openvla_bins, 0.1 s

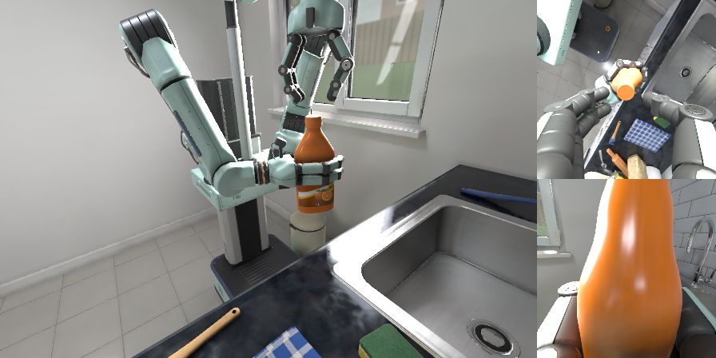R 174 -37 619, 99 -12 7, 11 41 -91, 0, tips 0 -13 172, 15 6 174, -15 6 174. L 104 -195 541, 7 91 42, 91 12 -40, 54, tips 0 39 176, 15 -37 178, -15 -37 178. Camera 1328, -7 -91 -42

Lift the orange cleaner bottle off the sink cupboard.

128 127 128 128 128 128 0 128 128 128 128 128 128 128 128 128 128 128 128 128 128 128 90 128 128 128 128 128 128 128 128 128
